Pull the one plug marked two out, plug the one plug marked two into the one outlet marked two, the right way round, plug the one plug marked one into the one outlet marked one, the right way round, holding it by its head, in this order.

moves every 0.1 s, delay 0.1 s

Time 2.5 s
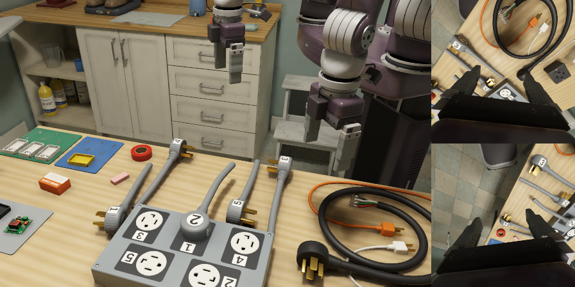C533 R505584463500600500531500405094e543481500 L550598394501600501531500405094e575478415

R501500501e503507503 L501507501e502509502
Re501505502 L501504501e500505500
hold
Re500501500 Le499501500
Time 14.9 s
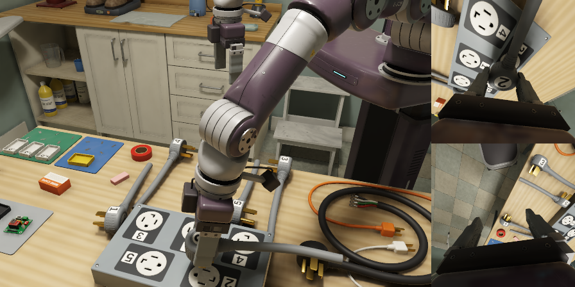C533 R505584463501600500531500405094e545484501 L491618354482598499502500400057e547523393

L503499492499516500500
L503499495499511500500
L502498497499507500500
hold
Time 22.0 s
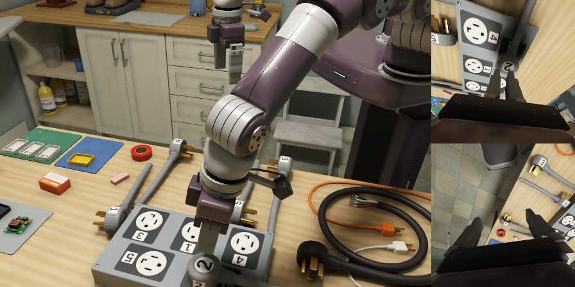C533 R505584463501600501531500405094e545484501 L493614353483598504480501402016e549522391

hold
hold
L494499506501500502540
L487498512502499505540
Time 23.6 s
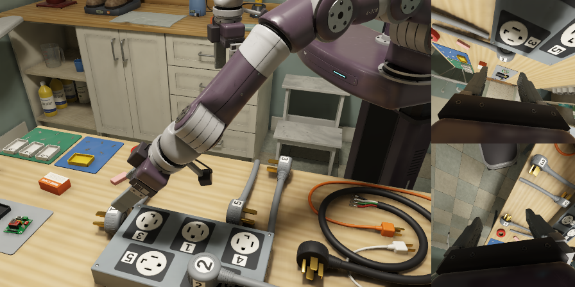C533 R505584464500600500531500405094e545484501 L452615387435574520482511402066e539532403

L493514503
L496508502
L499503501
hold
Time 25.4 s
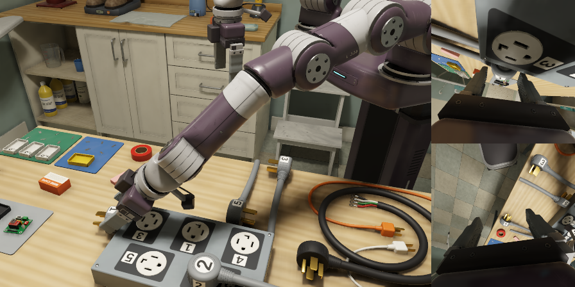C533 R505584464500600500531500405094e545484501 L444631389435573520482511402066e535553404

hold
hold
hold
hold
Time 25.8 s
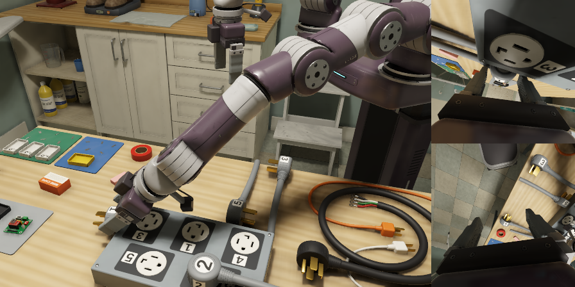C533 R505584464501600500531500405094e545484501 L443632389435573520482511402066e535555404

L502498501500500500460
L501498501500500500460
L501499501500500500490
L501499502499500500490
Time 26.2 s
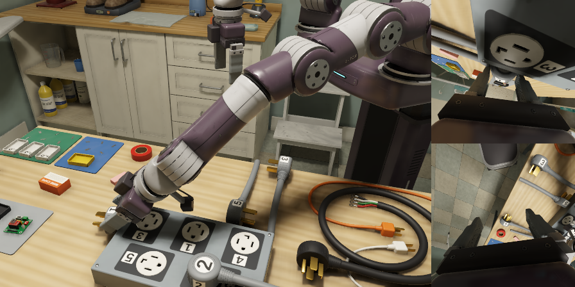C533 R505584464501600500531500405094e545484501 L444632389435573521482512402055e535555404

L501499501499500500490
hold
hold
hold
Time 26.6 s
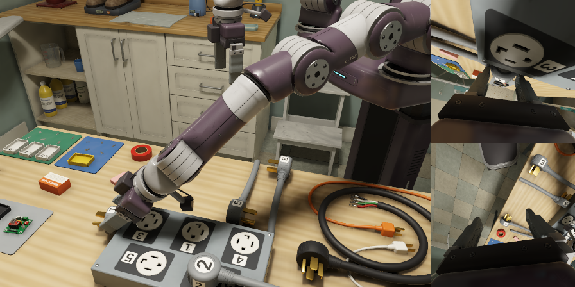C533 R505584464501600500531500405094e545484501 L444632389435573520482511402055e535555404

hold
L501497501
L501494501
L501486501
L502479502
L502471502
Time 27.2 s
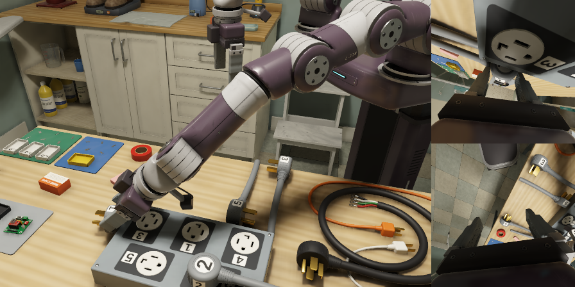C533 R505584463501600500531500405094e545484501 L443630389435573520482511402055e535552404

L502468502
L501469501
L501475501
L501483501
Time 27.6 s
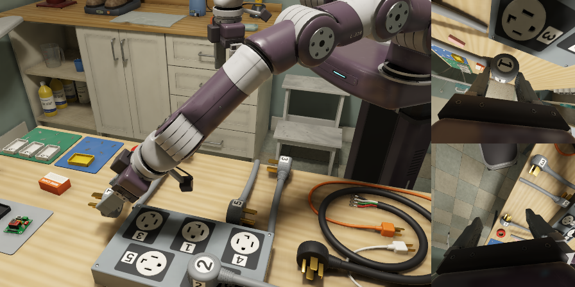C533 R505584464501600500531500405094e545484501 L444618389435573520482510402055e536541405

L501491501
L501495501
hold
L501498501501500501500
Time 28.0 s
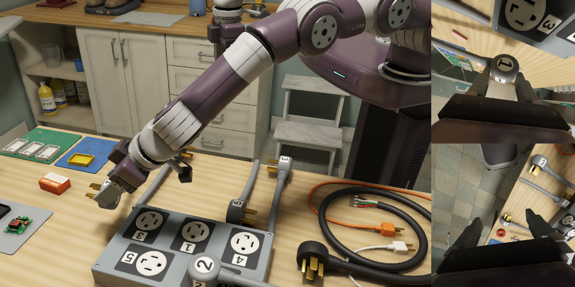C533 R505584463501600500531500405094e545484501 L444614389435573520482511402055e536537405

hold
hold
hold
L508498501
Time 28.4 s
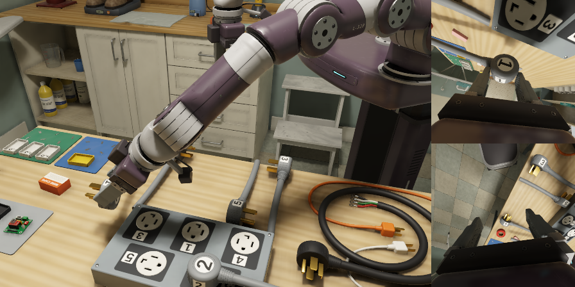C533 R505584463501600500531500405094e545484501 L443614389434573520482511402055e536537404

L515498501500500499500
L527498501500500498500
L536498502500501497500
L542499502500501497500
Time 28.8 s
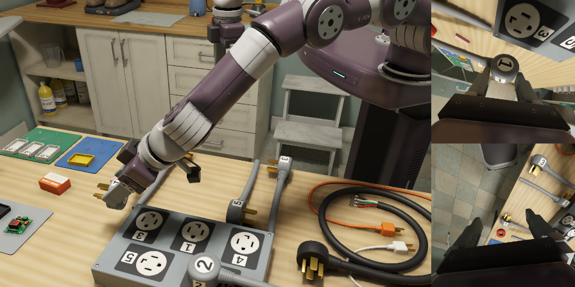C533 R505584463501600500531500405094e545484501 L449614388435574520483511402055e538532404

L545500502500501496500
L544501505500501496500
L541502509500501496500
L536505518501501495500
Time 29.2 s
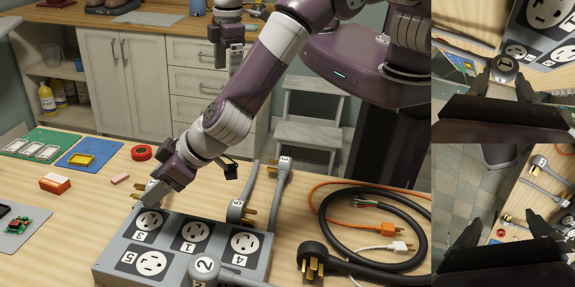C533 R505584463501600500531500405094e545484501 L465614389438576520482511402055e546521404

L531507526501501495500
Re499502500 L525510530500501495500e502491513
L521514530500501496500e499496513
L515518523500500497500
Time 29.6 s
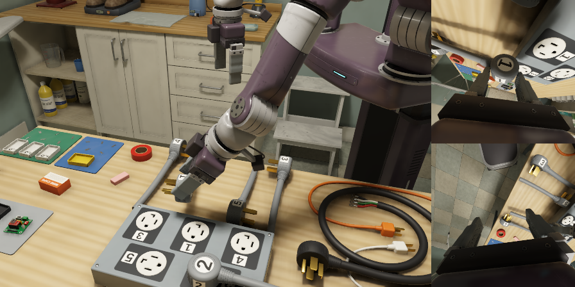C533 R505584464501600501531500405094e545485501 L481617398444580520482512402055e550515408

L509521514500500498500
L504521506
Re498497498 L502520503
L501514501
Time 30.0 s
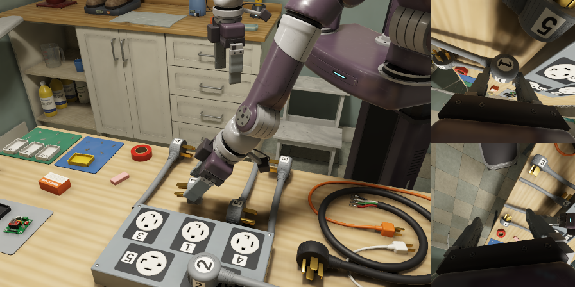C533 R505584464501600500531500405094e545485501 L485626405447582519483512402055e549520410

L501508501
L502504501
hold
hold
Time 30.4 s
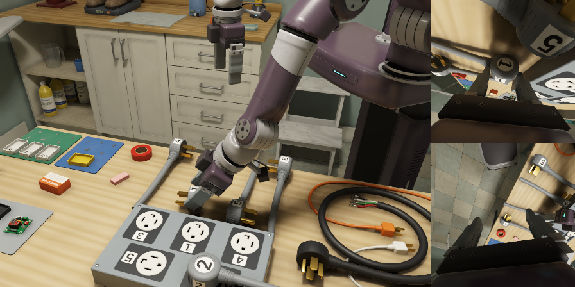C533 R505584463501600500531500405094e545484501 L485631405447582520483512402055e548524410

hold
R500501499500498502460 L500499501500500500517
R498504496499496504460
R496507493499492507460 L501498501
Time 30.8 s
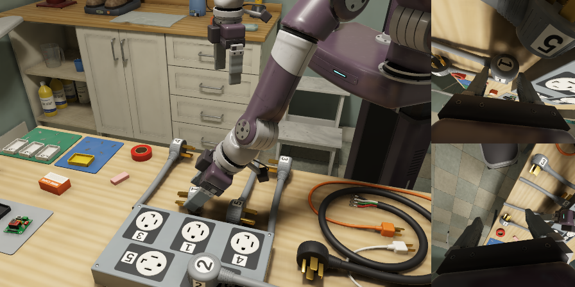C533 R505584463499600500533501406076e545484501 L485631405447582520483512402072e548524410

R494510490499489509489 L502496501
R493512487499487510500 L504490500
R492513486498486511500 L506482499
R492513485497486511500 L510472498
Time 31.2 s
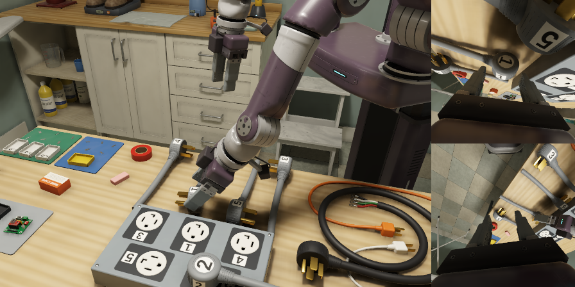C533 R501590458486599498548505412050e545486498 L486629404447582520483512402072e548522410

R493514484496485511500 L512464497500501500500
R493514483495485510500 L513461495499502499500
R493515482495485509500 L514463494497504498500
R492515481494484508500 L514470492494507497500
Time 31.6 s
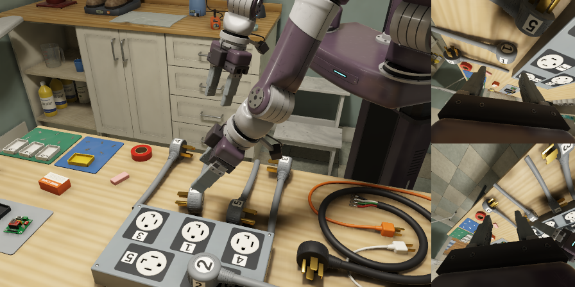C533 R498596450473596488565509425050e545490494 L490614402447583520481511402072e554510410

R492515481492484507500 L513479489492509496500
R492516481491485507500 L513485488491512495500
R492516480491485506500 L513489487490513495500
R493516479491485505500 L514491487489513495500
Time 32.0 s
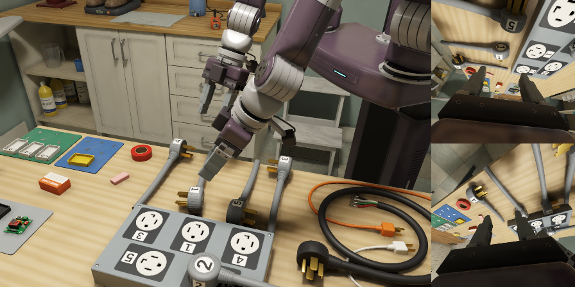C533 R494604442469591471580509441050e542496491 L496605397454587517467501406072e558500411

R493516480490485504500 L513490487488514495500
R494516480489485502500 L513490487488514494500
R495516480488485501500 L513490487489514494500
R495516481487485501500 L513490486489514495500
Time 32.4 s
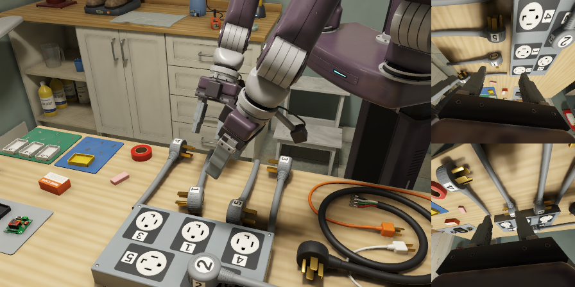C533 R492611432474584453591505459050e532501485 L501601391463593510448489415072e560495410

R495515481487485501500 L514490486488513495500
R495514482488486500500 L514489486488513495500
R496514482489487500500 L513489486489513495500
R497514482491490500500 L512490487489513494500
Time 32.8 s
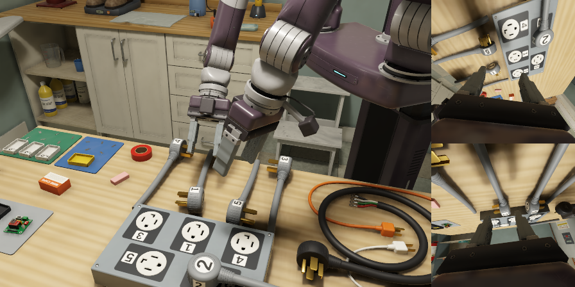C533 R489618423486574435598500479050e523512483 L506597385471596501431480430072e563491411

R498515483493494500500 L511490488490512495500
R498512487496497501500 L509493491492509496500
R498509491 L506495494495506498500
R499504495 L503497498497503499500
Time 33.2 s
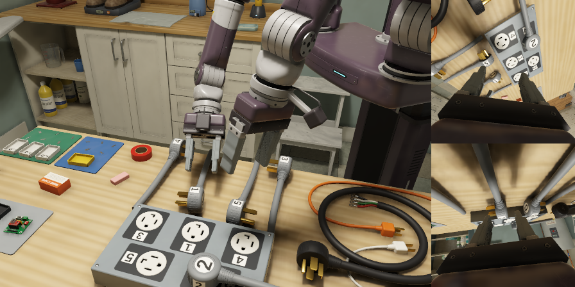C533 R488624416491569428599499487050e519523481 L510594380476597494420477444072e565488412

hold
R500499501
hold
hold
hold
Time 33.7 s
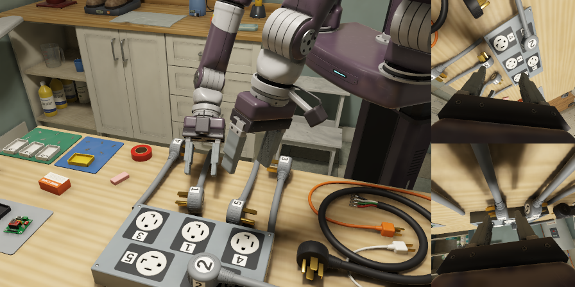C533 R488625415491569428599499487050e519525480 L511593380477597492419476446072e565488412

hold
hold
R501498502
hold
R501498502
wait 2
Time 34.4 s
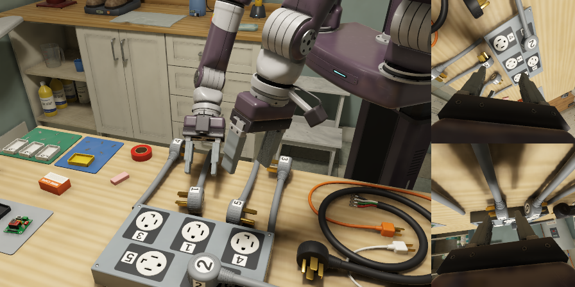C533 R488625416491569428599500487050e519525480 L511593380477597492419476446072e565488412

R500501499
R499504495
R498507491
R497508489
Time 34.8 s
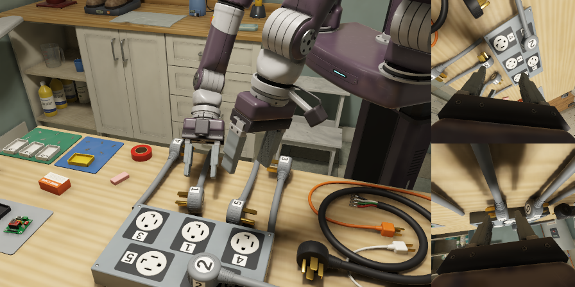C533 R488626414491569428599499487050e519526479 L511593380477597492419476446072e565488412

R497509488
R498509490
R499506493
R500504497
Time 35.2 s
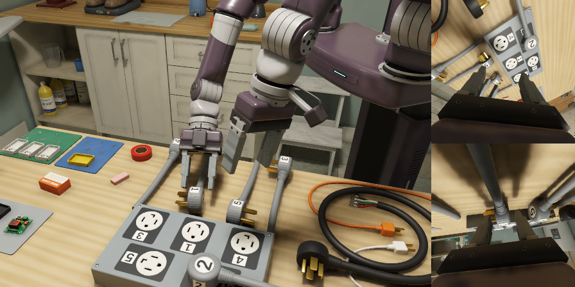C533 R486631409491569428599499487050e519532477 L511593380477597492419476446072e565488412

R501501499
hold
hold
hold
R500499501500500500460
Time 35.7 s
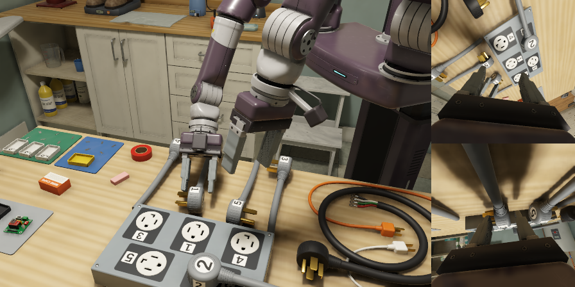C533 R486631408491569428599499487050e519534476 L511593380477597492419476446072e565488412

R500499501500500500460
R501499501500500500462
hold
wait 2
R501492502 L501498501500500500506
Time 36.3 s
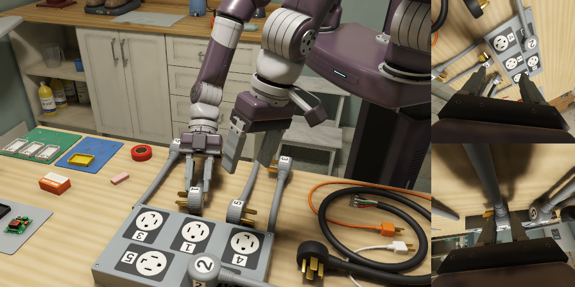C533 R486631408491569428599499487030e519534476 L511593380477597492419476446072e565488412

R501484503
R500471503
R501462503
R503458503499500498500
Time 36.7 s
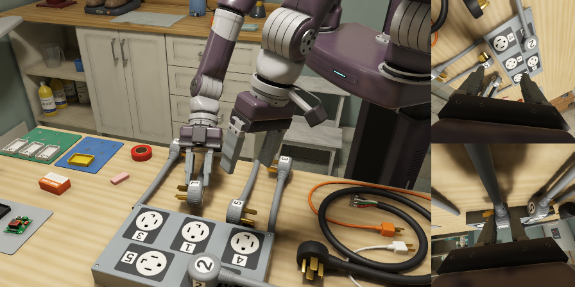C533 R486625408491569428599499487030e520528477 L511593379477597493419477446078e565488412

R506460503497500495500
R508466501494500491500
R511473500492500487500
R512477499490500484500
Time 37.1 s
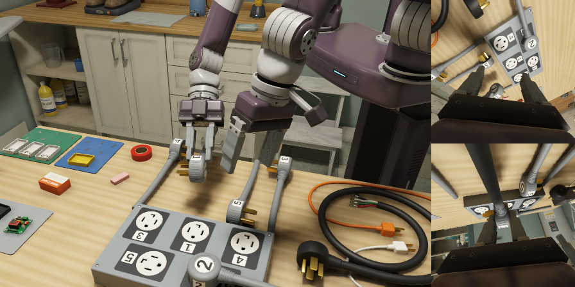C533 R488609409495566425599492486030e522515481 L511593380477597493419477446078e565488412

R512478499489500483500
R513478499489500483500
R513478499489500484500 L501498502
R513477499489500484500 L502494505499502500500
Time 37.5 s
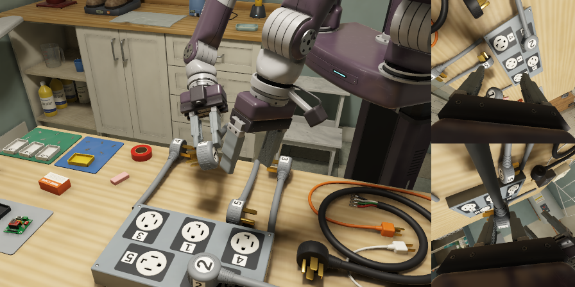C533 R493601408509554416594467489030e520514483 L511593379477597493419477446078e565488412

R513477500489500484500 L503488509497504500500
R513477500489499483500 L505479514495508501500
R512477500490499483500 L506471519493511501500
R512477500490500484500 L507465523492513501500
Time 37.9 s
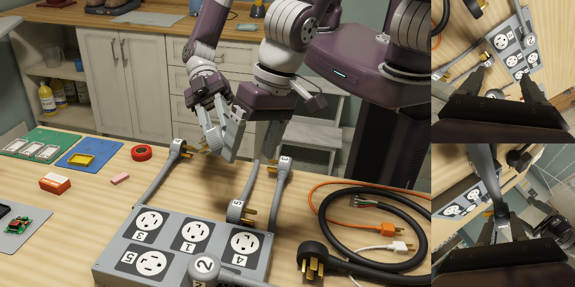C533 R498593407518539410585447494030e519514485 L511590382476597491417475450078e568484416

R512477501489501484500 L508463524491515501500
R512478501489500484500 L508462525491515501500
R511477500489500484500 L507462525491515501500
R511477500489500483500 L507462525491515500500
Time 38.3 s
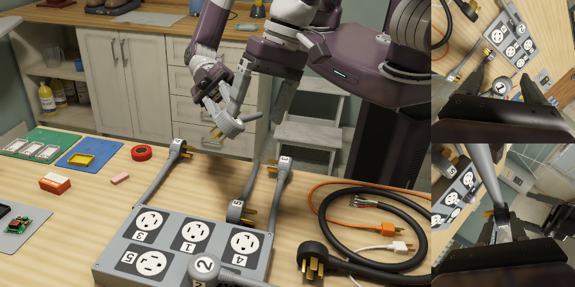C533 R503583407525519405569428504030e518514485 L514575391472595484410468472078e580475427

R511478500490500484500 L507463525492515500500
R511479500490500485500 L506466523493514500500
R510480501491500485500 L505472520493513501500
R507485501493500489500 L501485514495510501500
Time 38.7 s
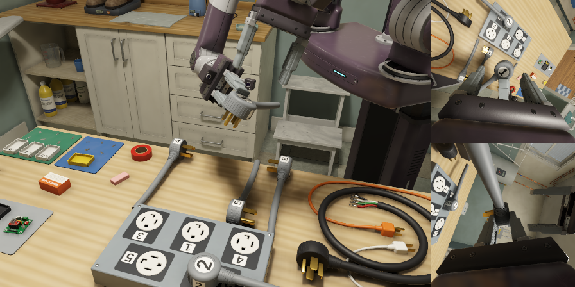C533 R508573406527496404548414517030e519516484 L517558402466591478406465499078e593470436

R505489501495500493500 L498498507497506500500
L496505502
L496507500
R501498501499499500500 L498504500
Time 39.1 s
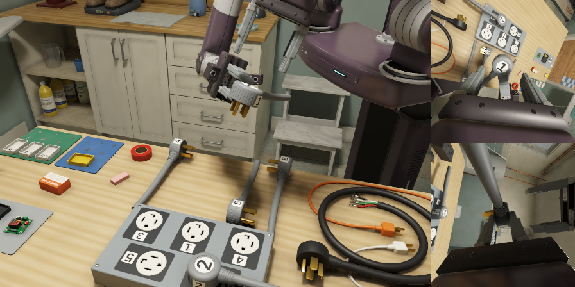C533 R510569406526486404537410523030e520516483 L516555405463590476407464510078e596469437

hold
hold
hold
hold
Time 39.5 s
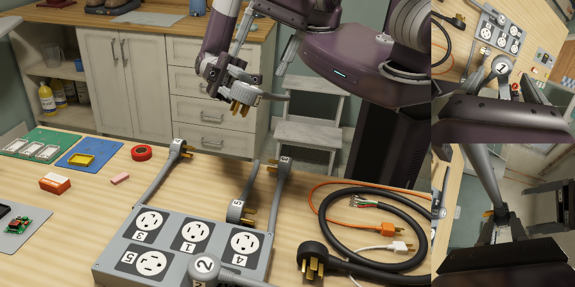C533 R510568406526485405537410524030e519516483 L515556405463590477407464510078e595470437

hold
L500502501
L500505500499500500500
L499510499
